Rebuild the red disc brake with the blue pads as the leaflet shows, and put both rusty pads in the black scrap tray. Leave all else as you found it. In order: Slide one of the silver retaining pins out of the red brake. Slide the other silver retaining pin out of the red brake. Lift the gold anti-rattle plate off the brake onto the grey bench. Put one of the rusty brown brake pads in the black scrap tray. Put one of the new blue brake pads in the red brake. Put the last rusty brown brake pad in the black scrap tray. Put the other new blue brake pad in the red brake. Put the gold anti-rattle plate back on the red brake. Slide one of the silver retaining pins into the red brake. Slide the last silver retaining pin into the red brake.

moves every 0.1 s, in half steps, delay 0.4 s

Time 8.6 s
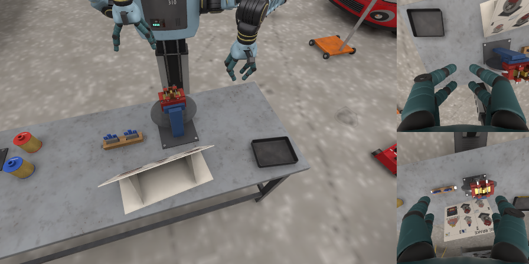C557 R442598410500600500600500510112t519435631i519565631m481565631r481435631e377546450 L536617393500600500400500490021t519519631i519481631m481481631r481519631e571574461

R475512483500454500500t500511500i500489500m500489500r500511500
R475514483500454500500t500512500i500489500m500489500r500511500
R475516483497454500500t500511500i500489500m500489500r500511500
R476518482497454500500t500512500i500489500m500489500r500511500
R475520483499452502500t500512500i500489500m500489500r500511500
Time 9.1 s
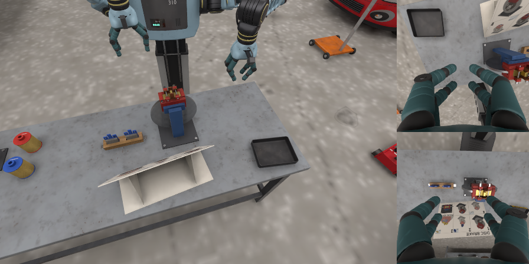C557 R439600407500600501595500533077t519454631i519548631m481548631r481452631e375549448 L536617393500600500400500490021t519519631i519481631m481481631r481519631e571574461

R475520483500454500500t500512500i500488500m500488500r500512500
R474522485500454500500t500512500i500488500m500488500r500512500
R474524485500454500500t500506500i500487500m500487500r500513500
R475526486500454500500t500505500i500494500m500494500r500506500
R474526485499454502500i500494500m500494500r500506500
